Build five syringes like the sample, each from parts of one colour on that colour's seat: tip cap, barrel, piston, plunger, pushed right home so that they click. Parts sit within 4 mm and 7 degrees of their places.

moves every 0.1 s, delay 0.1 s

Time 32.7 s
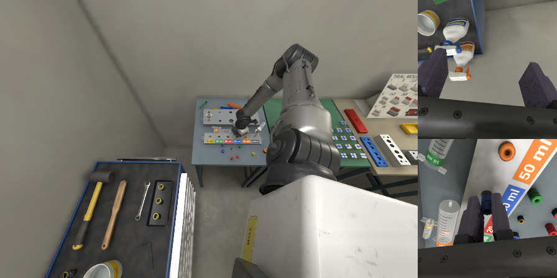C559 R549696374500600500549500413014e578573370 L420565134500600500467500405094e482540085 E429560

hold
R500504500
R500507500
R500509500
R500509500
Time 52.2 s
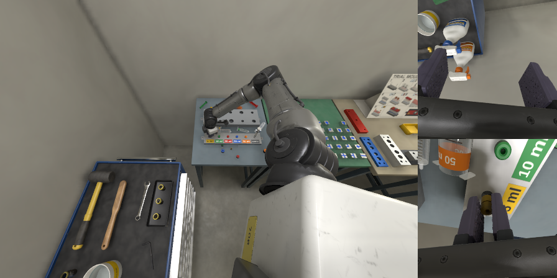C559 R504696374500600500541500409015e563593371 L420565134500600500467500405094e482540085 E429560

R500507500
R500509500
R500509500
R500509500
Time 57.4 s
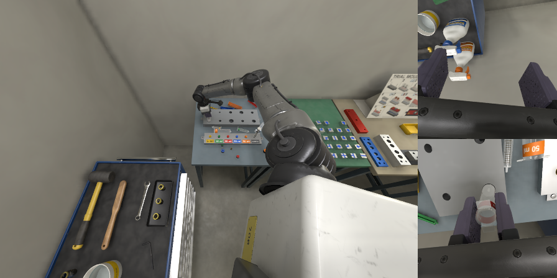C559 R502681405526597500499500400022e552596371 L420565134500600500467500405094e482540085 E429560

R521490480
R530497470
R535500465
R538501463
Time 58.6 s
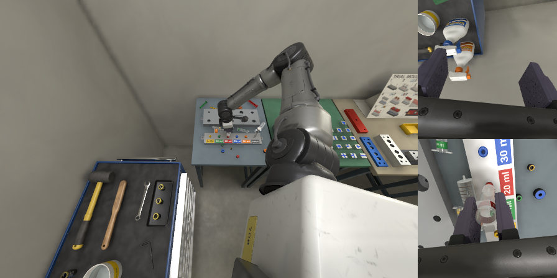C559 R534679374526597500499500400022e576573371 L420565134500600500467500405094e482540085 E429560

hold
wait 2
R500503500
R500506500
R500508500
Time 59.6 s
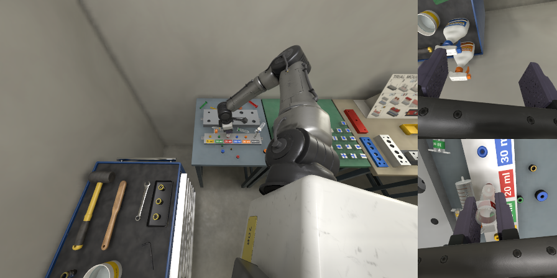C559 R534682374526597499499500400022e575576371 L420565134500600500467500405094e482540085 E429560

R502514496
R502514496
hold
hold
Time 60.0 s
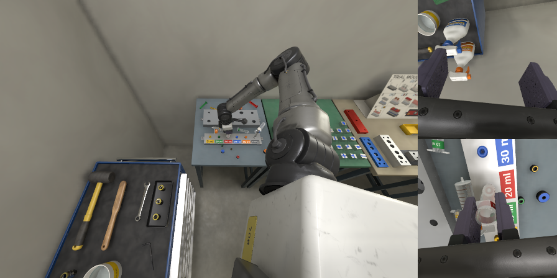C559 R534683374526597500499500400022e574577371 L420565134500600500467500405094e482540085 E429560

R501506498
R501502500500500500510
R501501500500500500509
hold
hold
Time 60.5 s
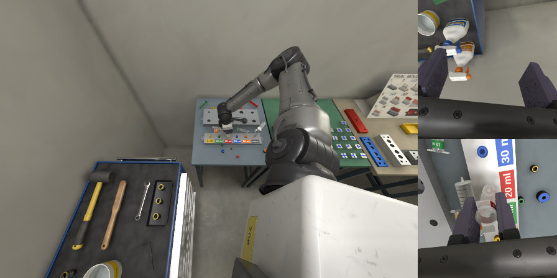C559 R534683374526597500499500400028e575576371 L420565134500600500467500405094e482540085 E429560

R499498500
R499492500
R500484500
R501476501
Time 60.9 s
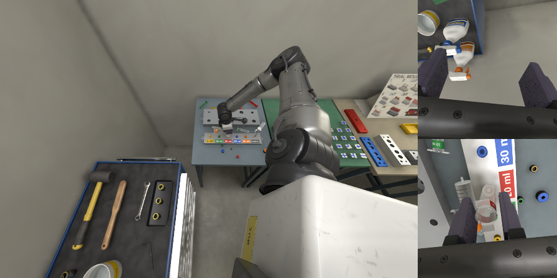C559 R534682374526597500499500400031e575575371 L420565134500600500467500405094e482540085 E429560

R503472501500501499491
R511478505501504496500
R521489511502507493500
R535500516503511488500
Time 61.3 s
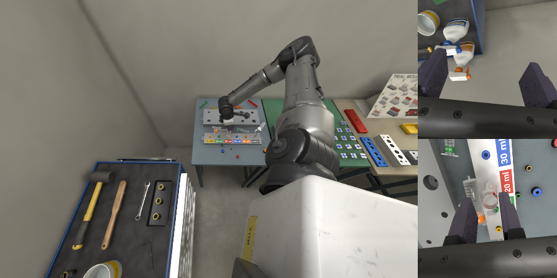C559 R536672375528596500497501400027e578568370 L420565134500600500467500405094e482540085 E429560

R544508520504514485500
R542513519504514485500
R535517516502512487500
R527523511501509490500
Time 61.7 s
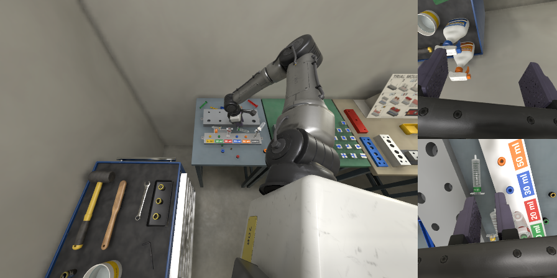C559 R553674383546589498479508403022e578568370 L420565134500600500467500405094e482540085 E429560

R521528509501507492500
R515535506501505494500
R510538504501503496500
R505532502500502498500
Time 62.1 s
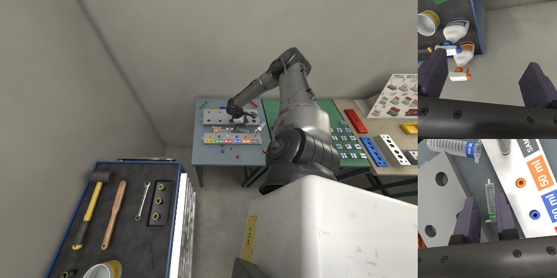C559 R562686387556582492469513406022e575579371 L420565134500600500467500405094e482540085 E429560

R502523501e490518499
R500511501
R499503501
hold
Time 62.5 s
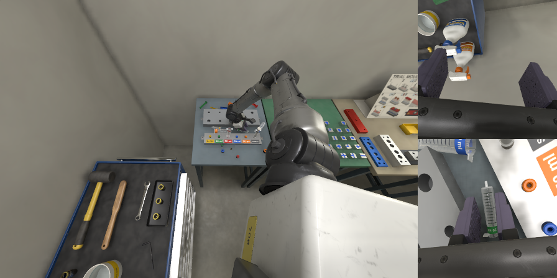C559 R564697387558581491467513406022e571588370 L420565134500600500467500405094e482540085 E429560

R500500500
hold
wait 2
R499500500
hold
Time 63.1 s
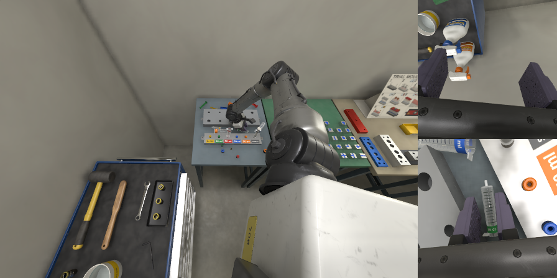C559 R564697387558581491468513406022e571588370 L420565134500600500467500405094e482540085 E429560

hold
hold
R501507500
R502514501
R502515501
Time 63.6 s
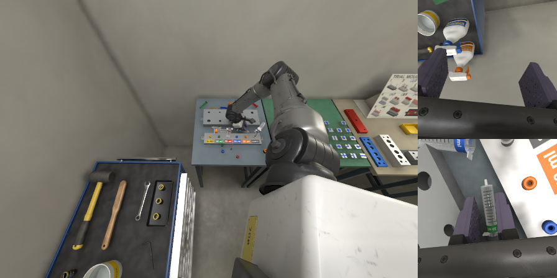C559 R564698388558581491467513406022e570589370 L420565134500600500467500405094e482540085 E429560

R501511501500500500488
R500505502
R500502501
hold
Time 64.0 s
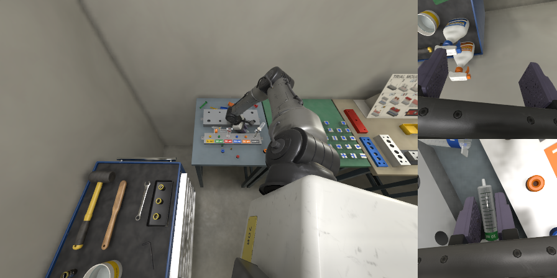C559 R564703388558581491467513406022e569593369 L420565134500600500467500405094e482540085 E429560

hold
hold
hold
hold
hold
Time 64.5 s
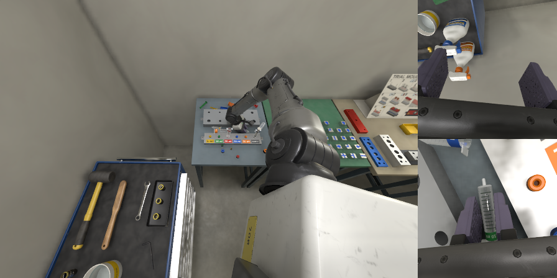C559 R564703388558581491467513406018e569593369 L420565134500600500467500405094e482540085 E429560

hold
R500499500
R500492500
R500483500
R500469500
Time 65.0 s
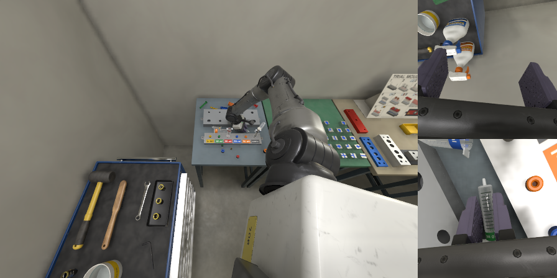C559 R564701388558581491467513406017e569592370 L420565134500600500467500405094e482540085 E429560

R499458499
R498453497501502502500
R497454494501503503500
R495461491501504504500
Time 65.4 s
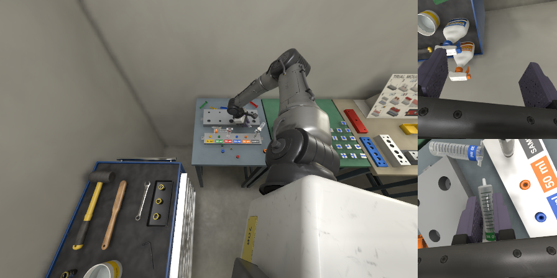C559 R564683387556582492466514407017e575578371 L420565134500600500467500405094e482540085 E429560

R492470487501505506500
R490484482502507508500
R487495476504510511500
R481504466506513515500
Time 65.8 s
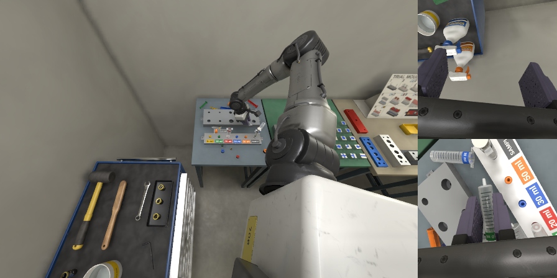C559 R560672381547588490457513411017e581564369 L420565134500600500467500405094e482540085 E429560

R476509459509516518500e509493496
R474511458512518519500
R474511460513519519500
R476510467513518517500
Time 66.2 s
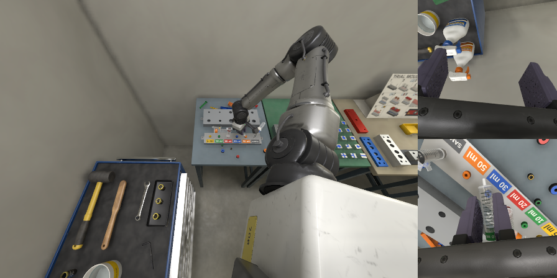C559 R550675364520598497434511426017e584561368 L420565134500600500467500405094e482540085 E429560

R478509474513517515500
R480507483514516513500
R481506489514515512500
R481506495514515510500
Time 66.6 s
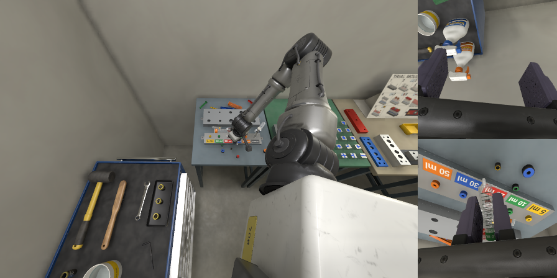C559 R541679354500599514416508446017e583565368 L420565134500600500467500405094e482540085 E429560

R482506499514515509500
R484506504515514508500
R484506508515514507500
R484506512516515506500
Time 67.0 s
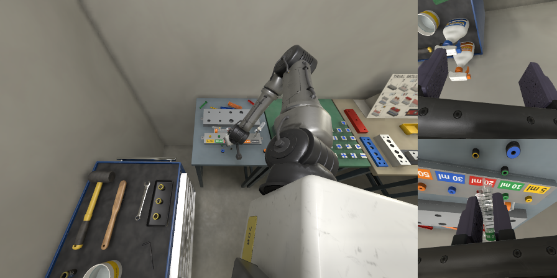C559 R533681354493593536406506467017e578574370 L420565134500600500467500405094e482540085 E429560

R483505516517516506500
R482506522520518505500
R481507528523520504500
R480507529524521502500
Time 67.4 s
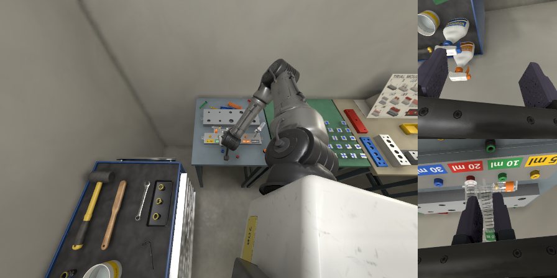C559 R526684362499579561400503494017e570586371 L420565134500600500467500405094e482540085 E429560

R482507526522520500500
R487508519516515499500
R493508511510509499500
R498505505505504500500
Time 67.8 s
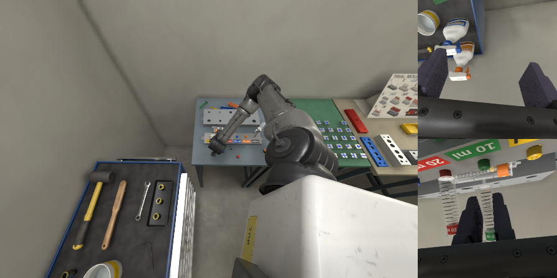C559 R519687372516559579402501520017e559601369 L420565134500600500467500405094e482540085 E429560

R500502502
hold
hold
R500504500499500499500
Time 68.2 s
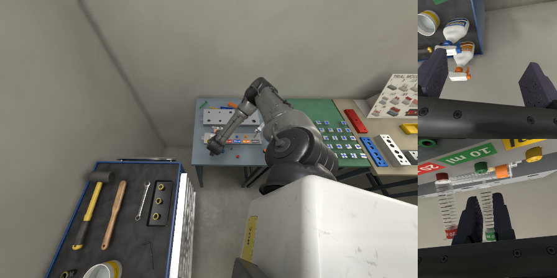C559 R519688373518557580402500522017e557603368 L420565134500600500467500405094e482540085 E429560

R501507501
R502510500499500500500e496503499
R502510499e495503499
R501510498
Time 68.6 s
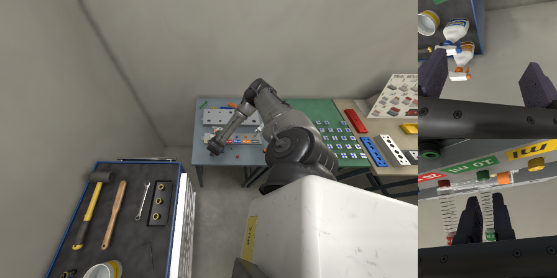C559 R519691373518558580402500522017e556604368 L420565134500600500467500405094e482540085 E429560

R502512497
R502512497
hold
hold
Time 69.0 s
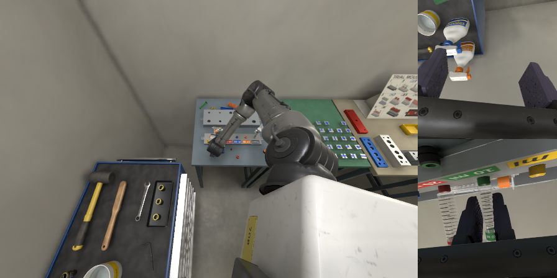C559 R519693373518556581402500522017e555606367 L420565134500600500467500405094e482540085 E429560

hold
R501504498
R500502499497500500510
R500501499497500500509
hold
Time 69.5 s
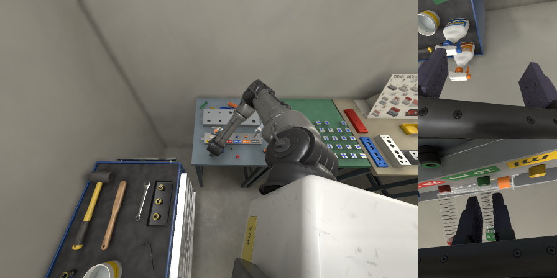C559 R519693373518557580402500522018e555606367 L420565134500600500467500405094e482540085 E429560

hold
R500499499
R498497492
R497494485
